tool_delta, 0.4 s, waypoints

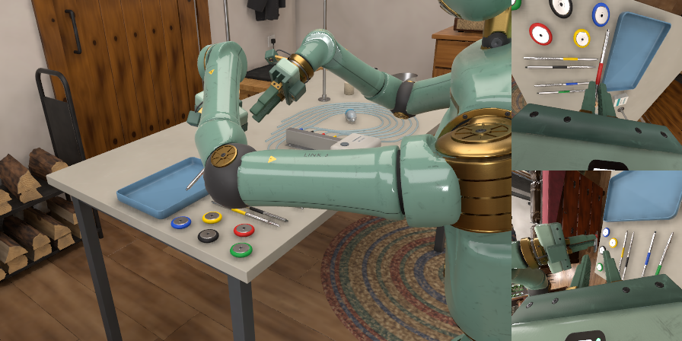R -13 323 993, -70 57 -42, 12 68 72, 24. L -98 378 933, -13 93 34, -68 -33 65, 7. Camera 536, -2 42 91, 100 5 0

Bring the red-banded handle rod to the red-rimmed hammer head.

R498496518499499500500 L500500500500500500493
